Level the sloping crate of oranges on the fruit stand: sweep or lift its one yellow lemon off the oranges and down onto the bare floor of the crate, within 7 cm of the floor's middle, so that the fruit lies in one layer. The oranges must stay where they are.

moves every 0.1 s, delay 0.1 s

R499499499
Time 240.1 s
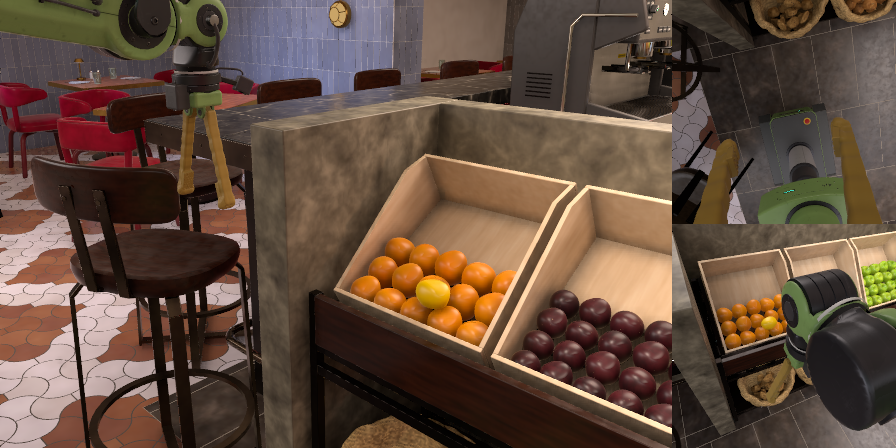C518 R449569484500600500571500430096e349480380

R507502503502500498500
R519507509504500496500
R530511514505500495500
R537514518505500495500
R542516520505500494500
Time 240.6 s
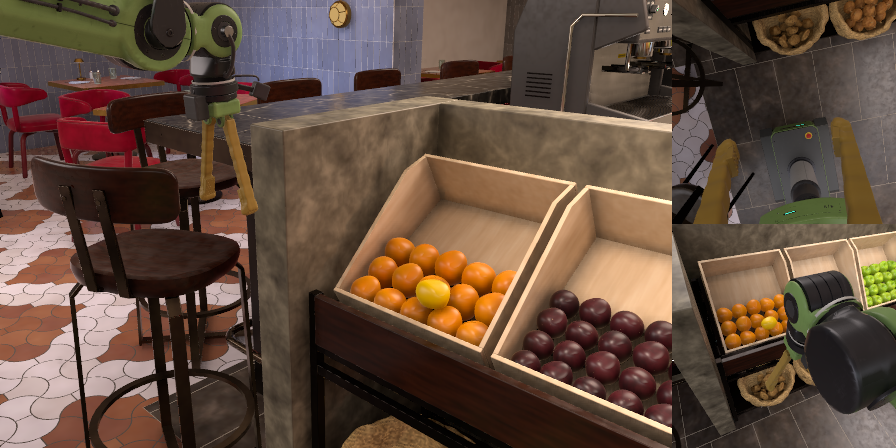C518 R459574489505600506571500430096e352479384

R544518521506500494500
R545518521506500494500
R546517521506500494500
R545517521506500493500
R544517521505500493500
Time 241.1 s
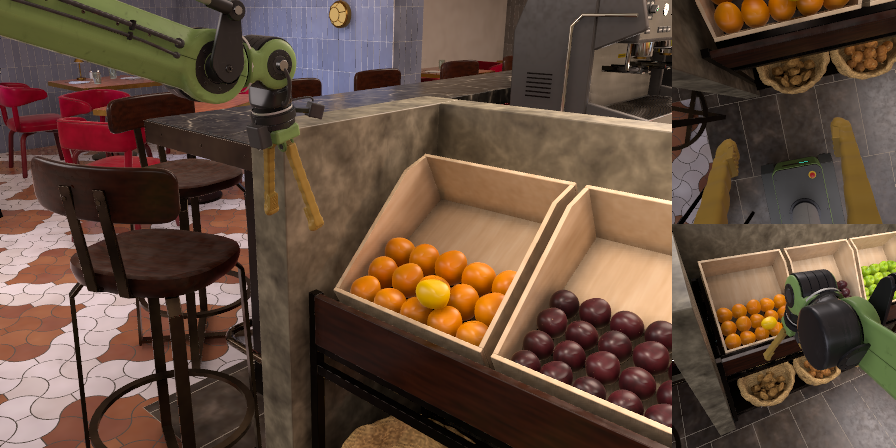C518 R484584501515598516571501430096e367478399

R544517522505500494500
R546517522506501494500
R544517521506501493500
R544517521506500493500
R544519522506500494500
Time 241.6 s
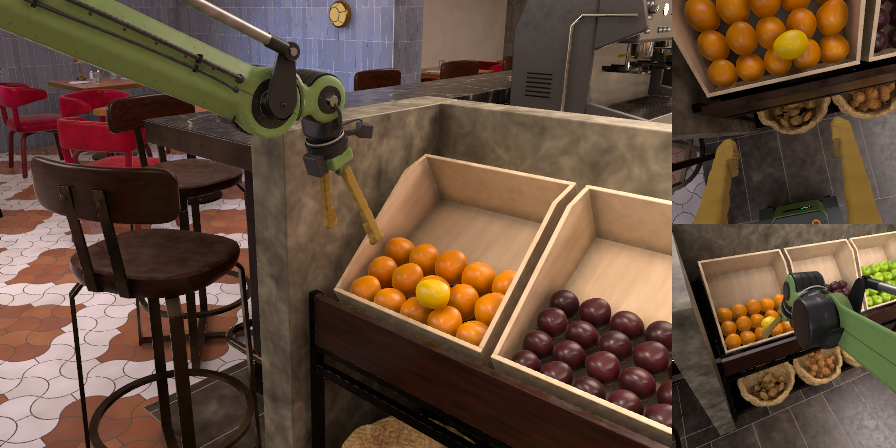C518 R509594514525593525571500429096e385481412

R544521522506500494500
R541522522506500494500
R539524521505500494500
R535526519504500495500
R528526517
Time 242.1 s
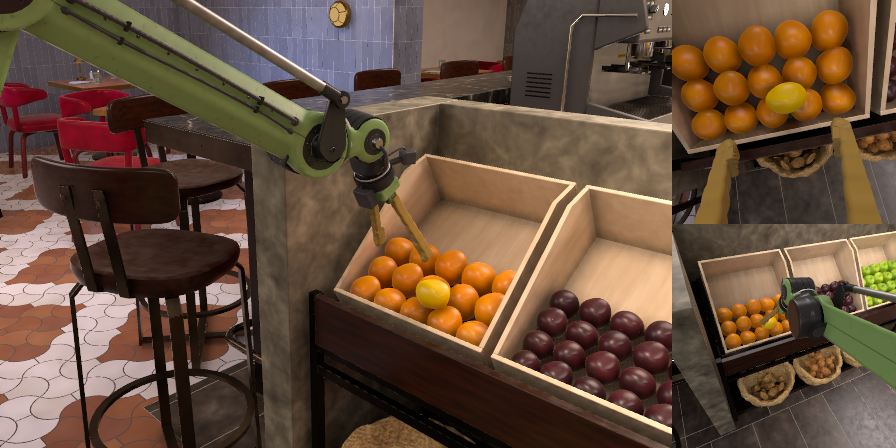C518 R533608526534588534571500429096e404488425

R520521513
R513518511
R507512506
hold
hold
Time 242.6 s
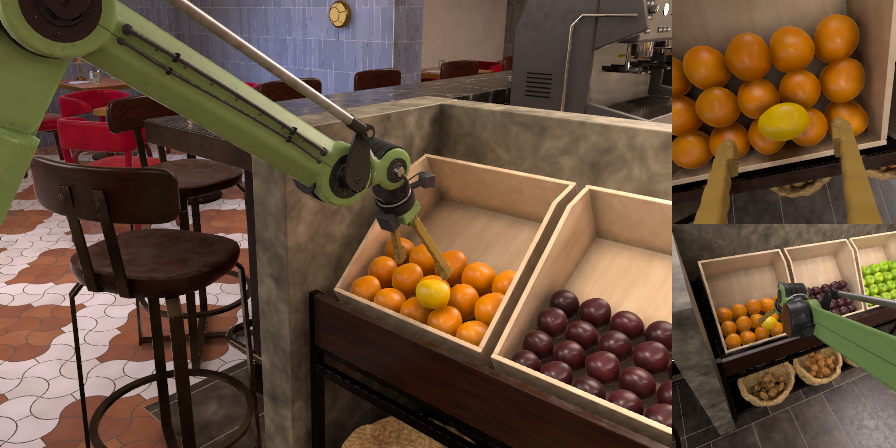C518 R541618532535587535571500429096e416495433

hold
hold
hold
hold
R498497499
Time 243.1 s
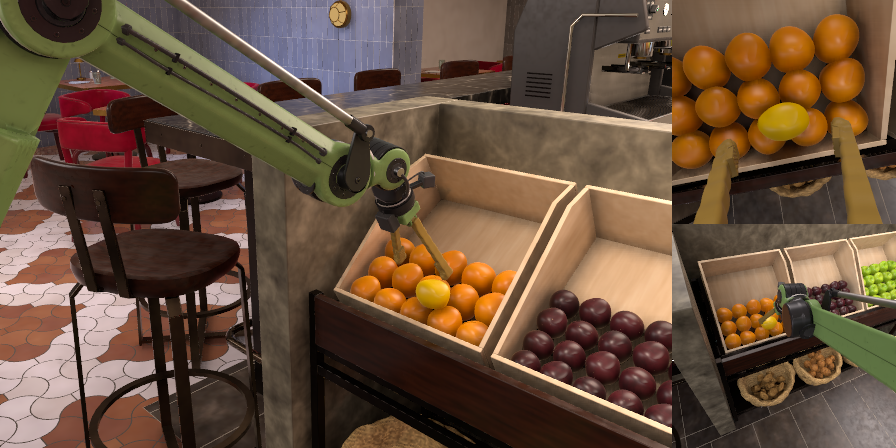C518 R541618532535587535571500429096e416495433

hold
hold
hold
R504509503
R508519507
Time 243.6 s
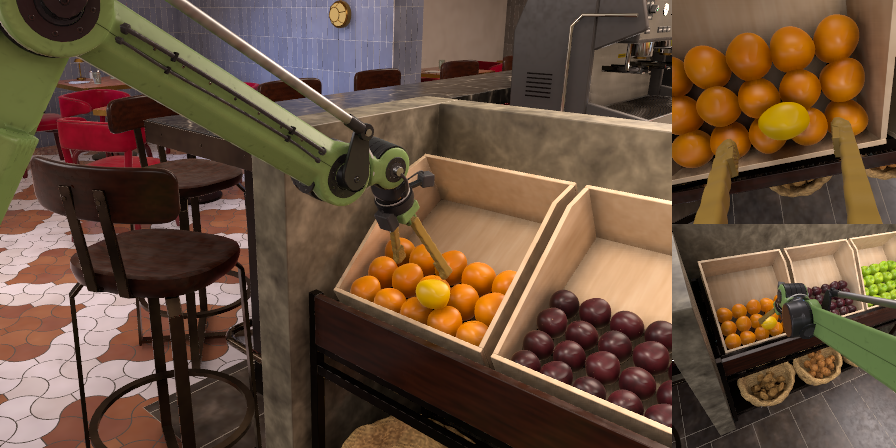C518 R541618532535587535571500429096e416495433

R511527511
R511527511
R511525510
R509520508
R505513505
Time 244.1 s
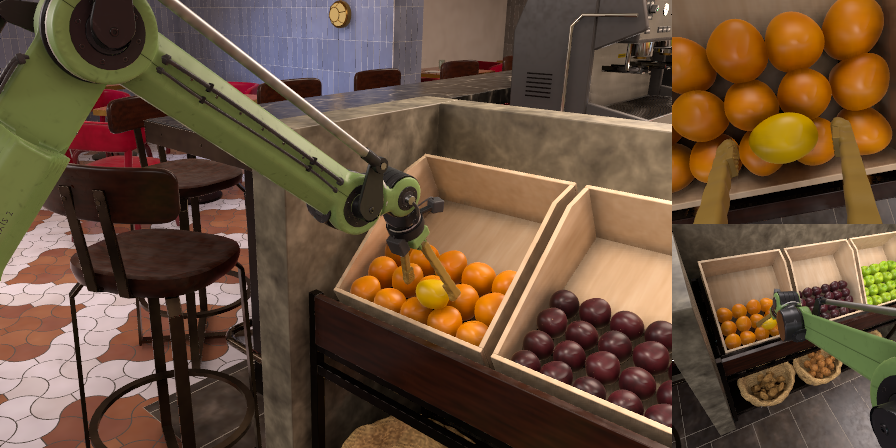C518 R547633538535587535571500429096e425503441

R503509503
hold
hold
R500498499500500500467
hold
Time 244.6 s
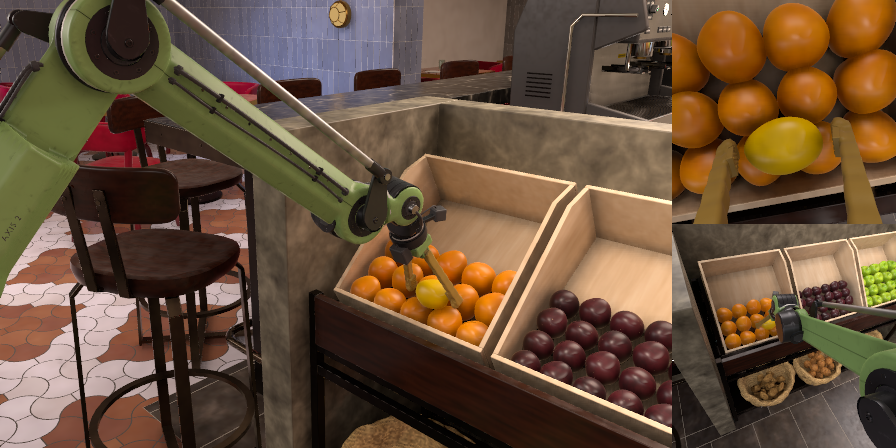C518 R548636539535587535571500429096e428506443

hold
hold
hold
hold
hold
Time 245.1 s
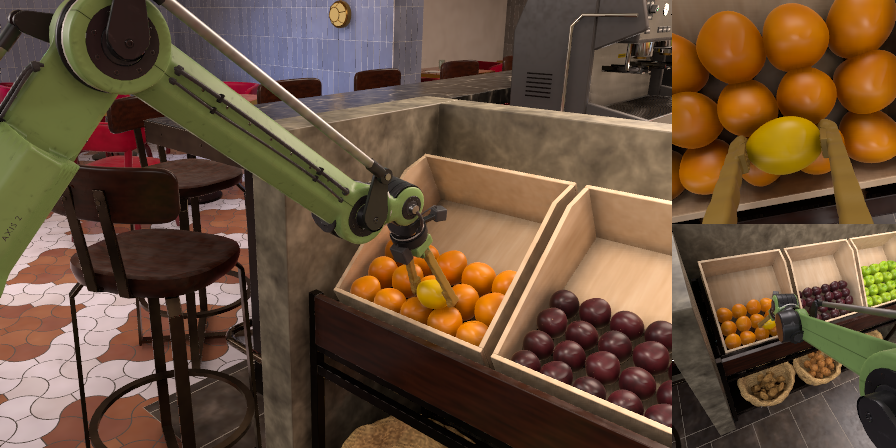C518 R549637539535587535571500429071e428506443

hold
hold
hold
R498488499500500500493
R498477500500500500504
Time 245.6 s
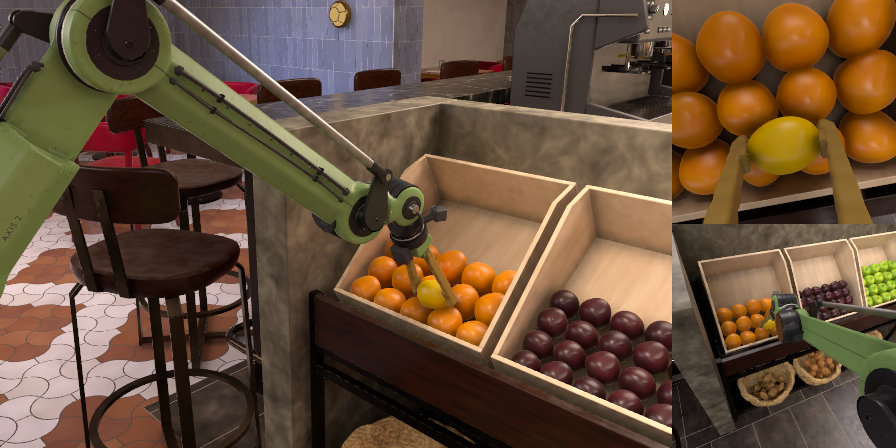C518 R549636539535587535571500429069e428506443

R501469505
R506466513
R512466524
R519469533
R522472538
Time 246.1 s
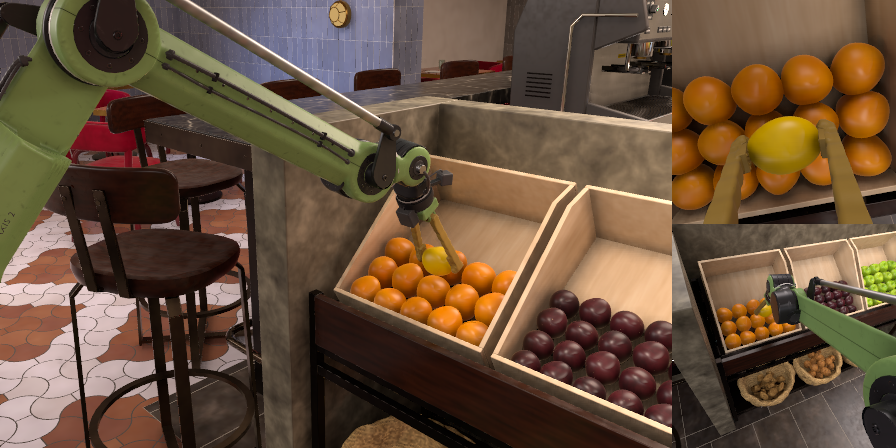C518 R552620547535587535571500429069e425504443

R523473540
R524481540
R525493540
R521510532
R517524522
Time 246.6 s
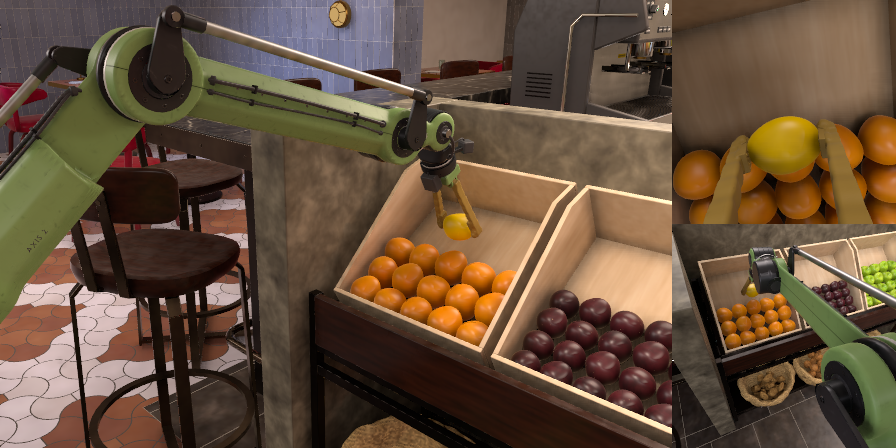C518 R566611569534587534571500429069e434517454

R513528513
R509524508
R505517505
R503511504
R501504501
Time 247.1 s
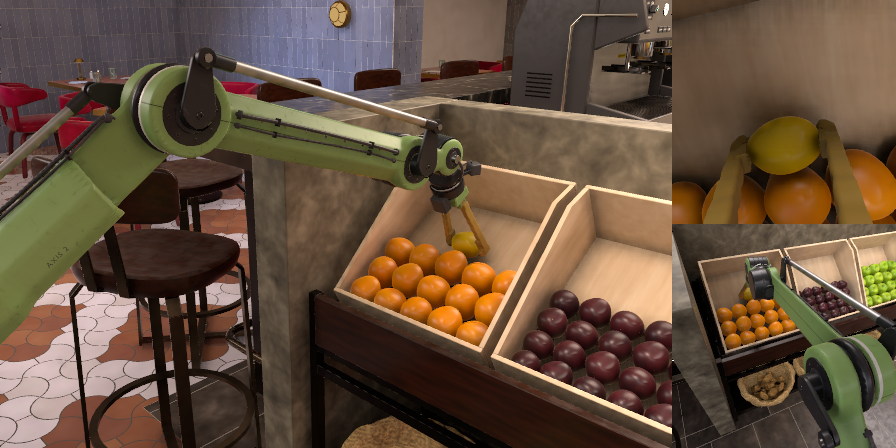C518 R572625576535587535571500429069e442529461

hold
R500498499
hold
hold
hold
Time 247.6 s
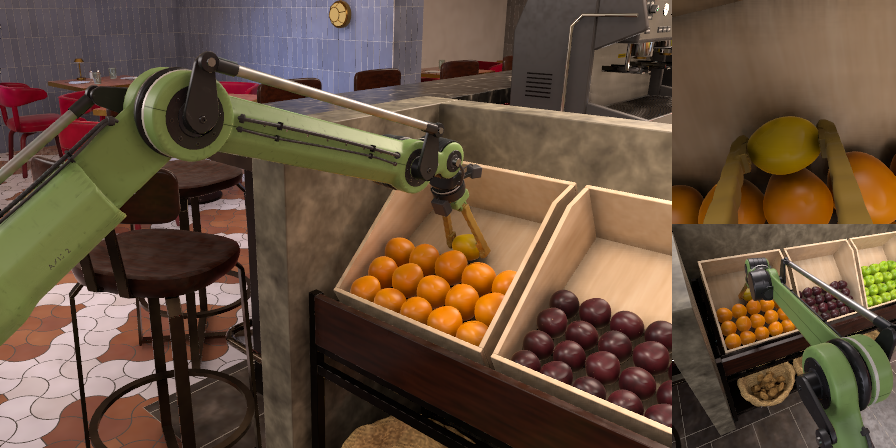C518 R572626576535587535571500429069e442530462

R499499499
R499502499
R500503500
R500503500
R499504499
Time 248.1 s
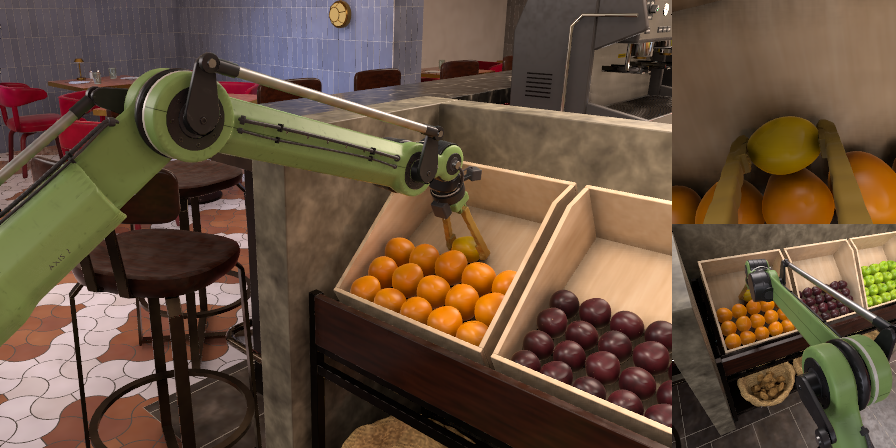C518 R572627576535587535571500429069e443531462

R499498499
hold
hold
hold
hold
